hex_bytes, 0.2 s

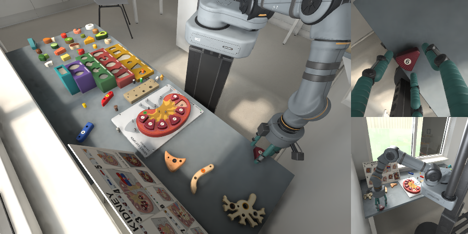R 367 637 312, 0 100 1, -56 1 -83, 72. Base. Camera 653, 3 80 60, 100 -4 0

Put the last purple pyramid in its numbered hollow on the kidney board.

7FD80182980080080070C800800800
